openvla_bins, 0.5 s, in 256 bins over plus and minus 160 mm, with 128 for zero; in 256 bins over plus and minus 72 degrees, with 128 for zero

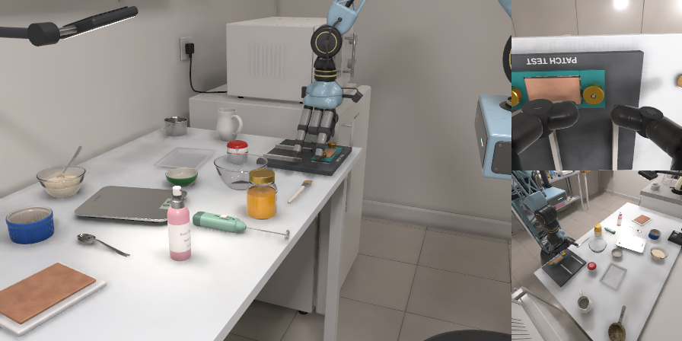R 186 -78 1436, 0 94 35, -47 31 -83, 31, tips 0 -30 158, 30 103 173, 0 24 160, -30 109 170. Camera 492, 0 -94 -34

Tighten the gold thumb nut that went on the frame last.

128 127 128 128 128 128 59 128 128 128 128 137 120 128 128 128 128 133 123
